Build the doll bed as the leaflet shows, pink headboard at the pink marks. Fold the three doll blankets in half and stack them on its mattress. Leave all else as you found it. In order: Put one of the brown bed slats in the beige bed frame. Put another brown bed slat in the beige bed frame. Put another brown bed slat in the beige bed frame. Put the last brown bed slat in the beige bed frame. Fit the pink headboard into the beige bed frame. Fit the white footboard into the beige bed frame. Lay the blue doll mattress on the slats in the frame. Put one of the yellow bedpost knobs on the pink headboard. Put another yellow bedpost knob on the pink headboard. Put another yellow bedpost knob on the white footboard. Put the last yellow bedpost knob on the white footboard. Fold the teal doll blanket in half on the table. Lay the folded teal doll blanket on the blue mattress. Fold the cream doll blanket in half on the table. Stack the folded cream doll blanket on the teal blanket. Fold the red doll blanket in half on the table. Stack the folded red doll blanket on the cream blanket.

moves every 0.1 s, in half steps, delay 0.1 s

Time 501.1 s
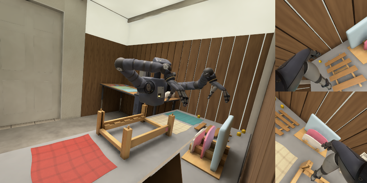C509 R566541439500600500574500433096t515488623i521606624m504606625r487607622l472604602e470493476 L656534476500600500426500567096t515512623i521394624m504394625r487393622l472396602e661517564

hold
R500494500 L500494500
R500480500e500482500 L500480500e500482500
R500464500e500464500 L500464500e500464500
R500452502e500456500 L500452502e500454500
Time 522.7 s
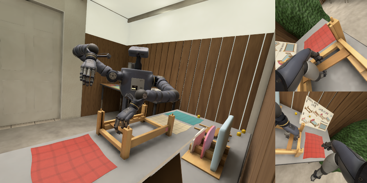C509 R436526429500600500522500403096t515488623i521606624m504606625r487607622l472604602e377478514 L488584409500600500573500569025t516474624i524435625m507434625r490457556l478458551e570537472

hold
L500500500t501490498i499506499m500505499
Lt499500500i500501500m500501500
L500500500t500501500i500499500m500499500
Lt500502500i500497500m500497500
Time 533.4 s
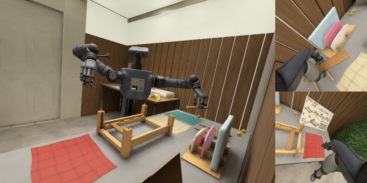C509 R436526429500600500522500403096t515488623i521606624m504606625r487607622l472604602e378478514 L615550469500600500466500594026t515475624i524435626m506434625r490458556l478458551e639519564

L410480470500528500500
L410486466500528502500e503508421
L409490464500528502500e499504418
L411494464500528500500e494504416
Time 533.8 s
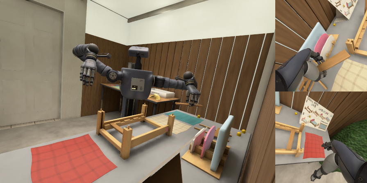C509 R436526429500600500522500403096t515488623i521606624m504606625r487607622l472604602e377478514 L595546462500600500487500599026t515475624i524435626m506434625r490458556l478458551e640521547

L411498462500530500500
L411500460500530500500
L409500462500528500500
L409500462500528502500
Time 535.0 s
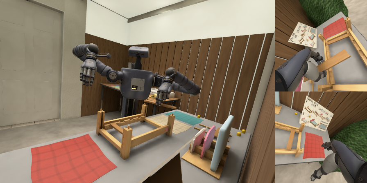C509 R436526429500600500522500403096t515488623i521606624m504606625r487607622l472604602e378478514 L536546436500600501551499586026t515475624i524435626m506434625r490458556l478458551e615524493

L411502462500528500500
L413512464498526502500
L416526465498524502500
L426548470498520500500
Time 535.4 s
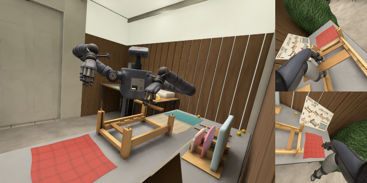C509 R436526429500600500522500403096t515488623i521606624m504606625r487607622l472604602e378478514 L516549428500600501568499574026t515475624i524435626m506434625r490458556l478458551e600526482

L439566477498514500500
L454580483498508500500
L467586490t503486496i498509497m500506497r500499500e479540496
L475580495e488536501
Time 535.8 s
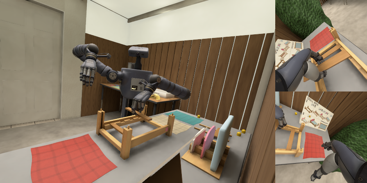C509 R436526429500600500522500403096t515488623i521606624m504606625r487607622l472604602e378478514 L505565424501600500573499568026t515475624i524435626m506434625r490457556l478458551e591534478

L481564496500500502500
L486544498
L492530499
Lt500485497m500504499
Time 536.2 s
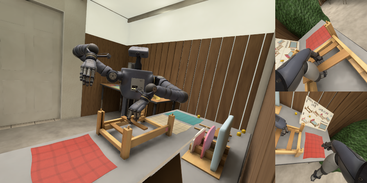C509 R436526429500600500522500403096t515488623i521606624m504606625r487607622l472604602e378478514 L502576423500600501573500568026t516475624i523435626m506435624r490457556l478458551e589539478

L500504500
hold
hold
L500502500500498500500
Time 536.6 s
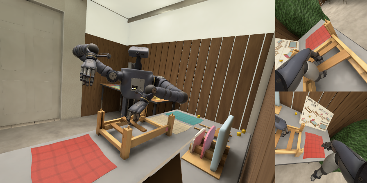C509 R436526429500600500522500403096t515488623i521606624m504606625r487607622l472604602e378478514 L502577423500600500573500568026t515475625i523435625m506434624r490457556l478458551e589540478

L500506500
L500510498498496498500
L500512498
L500516500500498500500
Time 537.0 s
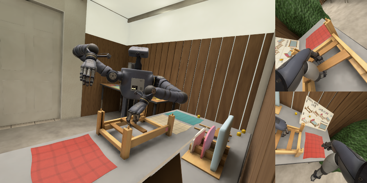C509 R436526429500600500522500403096t515488623i521606624m504606625r487607622l472604602e378478514 L502579423501600500571500570026t515475625i523435625m506434624r490457556l478458551e589541479

L500520500
L500518500
L500512500
L500508500
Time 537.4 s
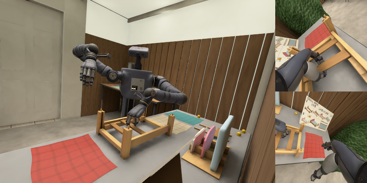C509 R436526429500600500522500403096t515488623i521606624m504606625r487607622l472604602e378478514 L502582423500600500571500570026t515475625i523435625m506434624r490457556l478458551e588543479

L500506500
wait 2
Lt501489498i500506499m500504499
Lt500496499i500502499m500501499
Lt500501500i500499500m500499500
Lt500502500i499498500m500498500
Lt500503500i499497500m500497500
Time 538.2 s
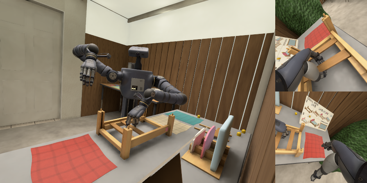C509 R436526429500600500522500403096t515488623i521606624m504606625r487607622l472604602e378478514 L502583423500600500571500570029t515477625i523434626m506433624r490457556l478458551e588543479

Lt500504500i500496500m500496500
Lt500505500i500492500m500494501r500502503l500502503
Lt500503500i501494500m500495501r500503504l500501503
Lt500501500r500502507l501502506
